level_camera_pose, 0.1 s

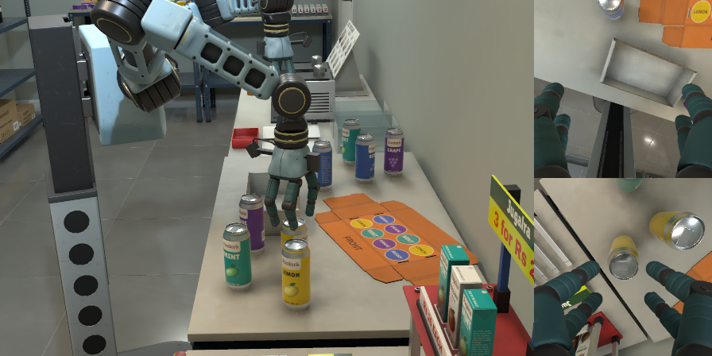R 31 505 1114, 0 100 0, 50 0 87, 44, tips 19 -30 131, 19 30 131, -19 31 131, -19 -31 131. L 14 401 1628, 0 100 0, 33 0 -94, 112, tips 19 66 131, 19 -66 131, -19 -66 131, -19 66 131. Base. Camera 699, -1 36 93, 100 3 0
R508626528500600500550500587044t500500500i500500500m500500500r500500500 L504600657500600500533500406112t500500500i500500500m500500500r500500500 B500500500

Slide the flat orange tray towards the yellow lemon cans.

R508626529500600500550500587045 L503600657500600500533500406112 B500500499
